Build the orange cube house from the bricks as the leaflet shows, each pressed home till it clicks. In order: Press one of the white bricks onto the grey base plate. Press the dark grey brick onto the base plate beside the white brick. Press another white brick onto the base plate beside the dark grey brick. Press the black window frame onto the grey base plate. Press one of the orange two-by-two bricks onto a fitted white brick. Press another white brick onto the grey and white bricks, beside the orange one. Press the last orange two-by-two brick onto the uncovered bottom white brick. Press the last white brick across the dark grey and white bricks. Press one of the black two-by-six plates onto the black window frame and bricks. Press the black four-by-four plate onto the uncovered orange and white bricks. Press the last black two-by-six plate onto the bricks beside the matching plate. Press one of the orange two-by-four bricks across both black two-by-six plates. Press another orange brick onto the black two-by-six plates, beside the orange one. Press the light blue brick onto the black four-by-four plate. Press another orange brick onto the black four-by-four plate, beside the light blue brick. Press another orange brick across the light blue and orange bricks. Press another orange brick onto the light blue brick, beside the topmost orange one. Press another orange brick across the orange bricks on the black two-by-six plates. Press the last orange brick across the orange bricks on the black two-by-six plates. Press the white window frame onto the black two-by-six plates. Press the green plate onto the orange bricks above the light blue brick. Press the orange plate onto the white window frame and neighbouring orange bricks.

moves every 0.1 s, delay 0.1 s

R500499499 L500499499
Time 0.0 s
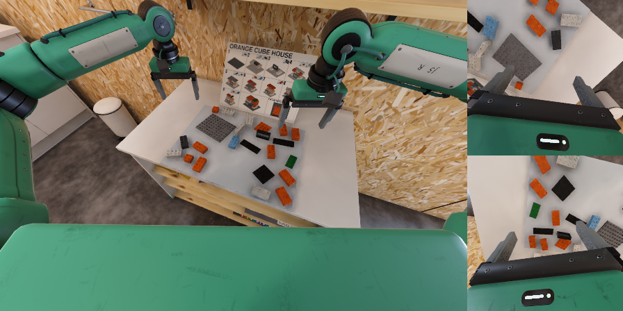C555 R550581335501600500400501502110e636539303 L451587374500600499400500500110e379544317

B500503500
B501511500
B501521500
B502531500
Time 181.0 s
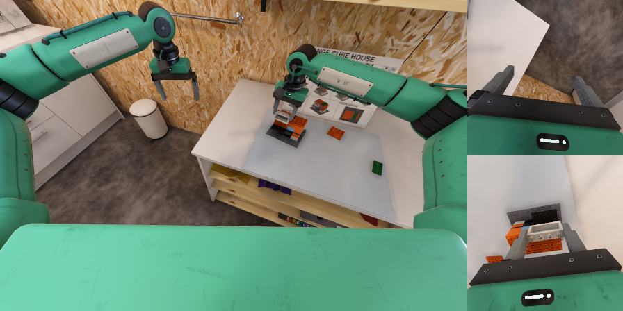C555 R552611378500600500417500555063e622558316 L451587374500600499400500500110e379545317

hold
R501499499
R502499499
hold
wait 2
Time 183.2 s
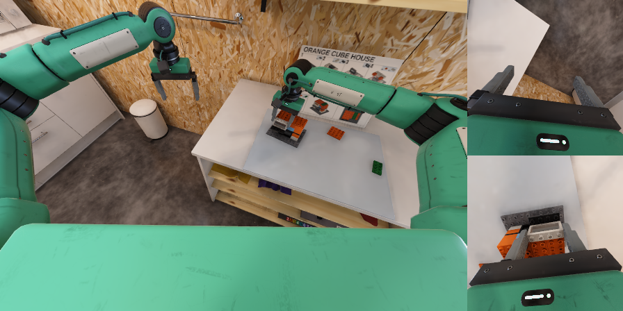C555 R553621379501600500416500555063e621563316 L451587374500600499400500500110e379545318

R500509498
hold
hold
R500504498
R500501499500500500513e498497502
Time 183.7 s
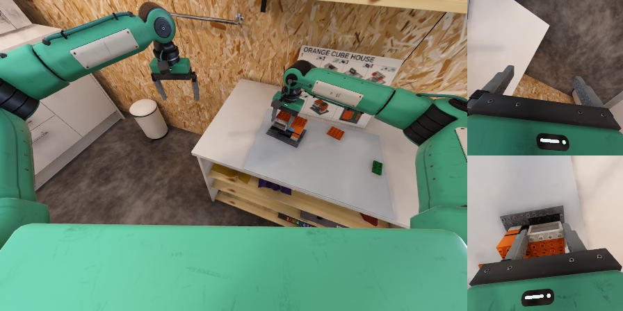C555 R553622379501600500416500555063e621563317 L451587374500600499400500500110e379545318

R500500499
hold
hold
hold
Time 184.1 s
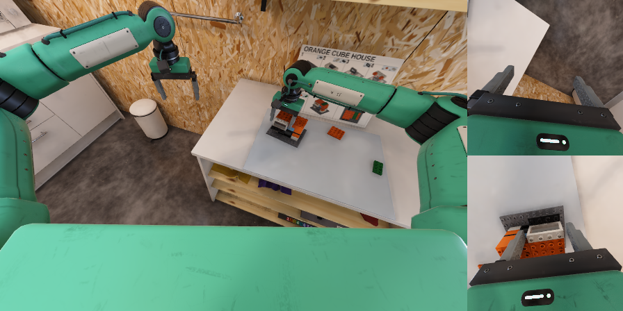C555 R553622379501600500416501555076e621561316 L451587374500600499400500500110e379544317

hold
hold
R500489499
R503479497500501500500
R518479490500508500500
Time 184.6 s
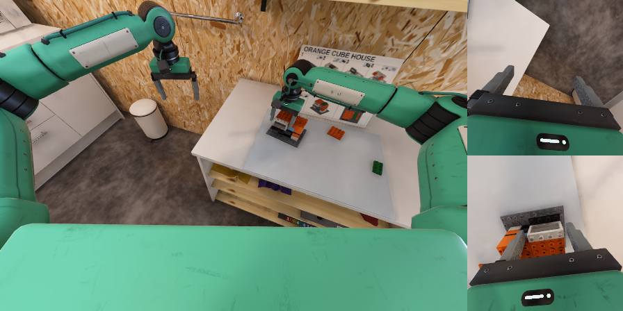C555 R553618378501600500417500555076e622559316 L451587374500600499400500500110e379544317

R536486482500516500500
R548492477500521500500
R554498474500524500500
R556501473500525500500
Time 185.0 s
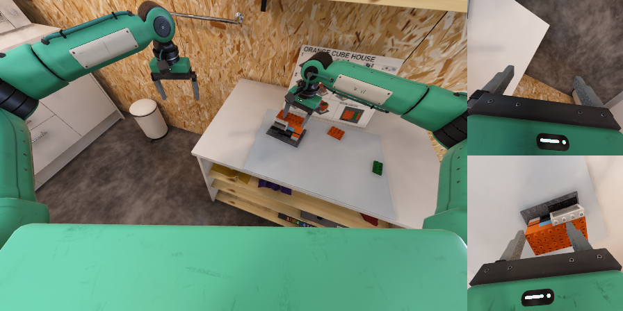C555 R569613371501600500433500575076e637558302 L451587374500600499400500500110e379544317

R555502474500525500503
R553506474499525500500
R553511474499525500500
R552513474500524500500
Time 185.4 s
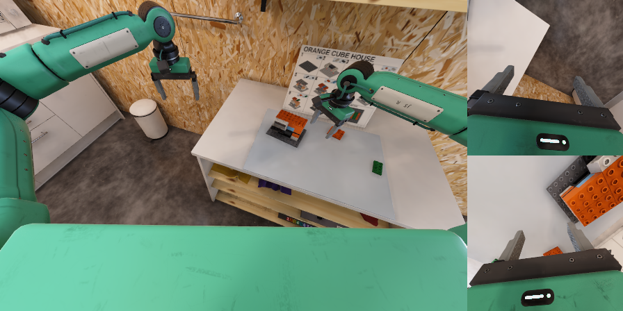C555 R594616359501600500467500594079e651559282 L451587374500600499400500500110e379544317

R553514474500524500500
R554514474500524500500
R554514474500524499500
R553513475499524499500
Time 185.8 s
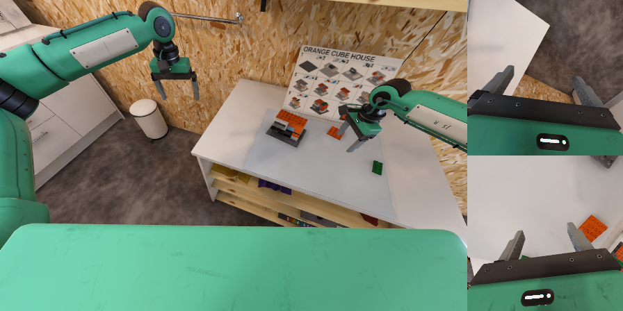C555 R618623348500600500504500600079e659558262 L451587374500600499400500500110e379544318

R552513475499524500500
R552516475500524500500
R549517476500522500500
R537516481500517500500
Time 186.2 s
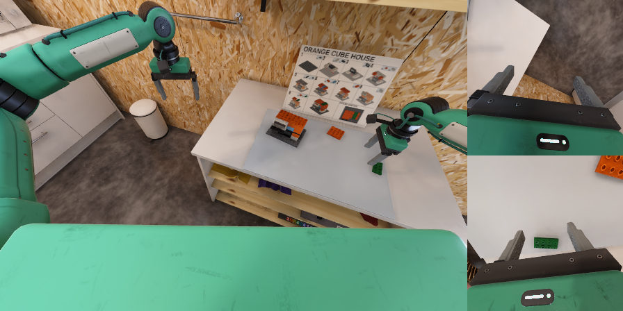C555 R642630337500600499540501592079e662556247 L451587374500600499400500500110e379545318

R524513487500511499500
R511507494500506499500
hold
hold
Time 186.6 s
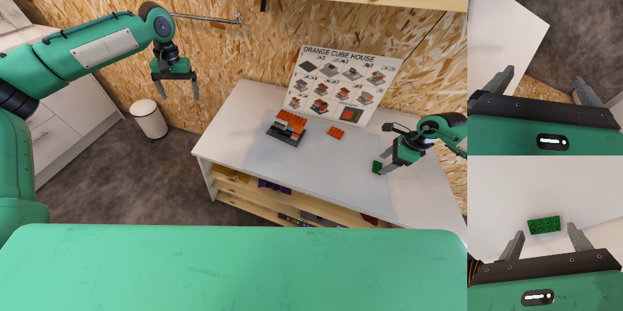C555 R651635333501600499554501584079e662556244 L451587375500600499400500500110e379545318

hold
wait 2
R498498500
hold
hold
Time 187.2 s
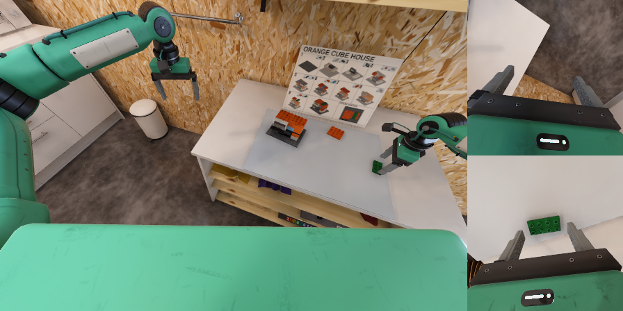C555 R651635333501600499553500585079e662556244 L451587375500600499400500500110e379545318

hold
R498508498
R498516498
R499513499
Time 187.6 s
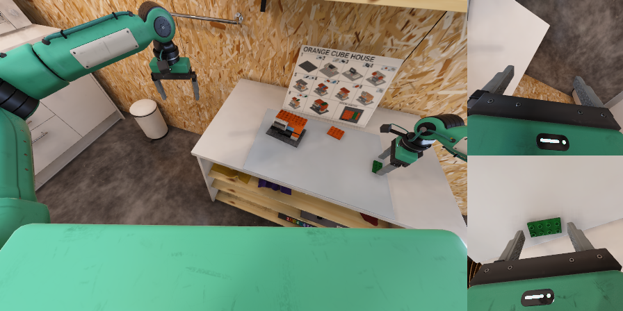C555 R650638333501600499553500585079e662556245 L451587375500600499400500500110e379545318

R499506499
R499502499
hold
hold
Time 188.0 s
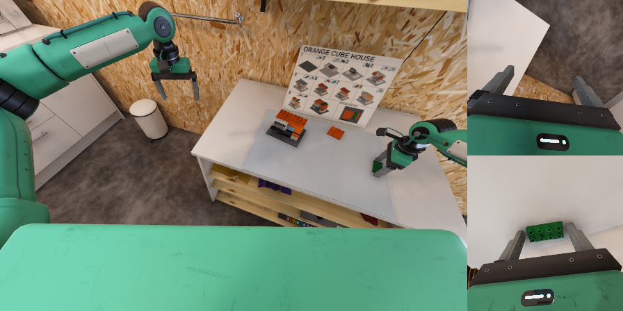C555 R650641333501600499553500585079e662557245 L451587375500600499400500500110e379545318

hold
R500498499500500500460
R500498499500500500460
R499499500501500500460
R499499500501500500490
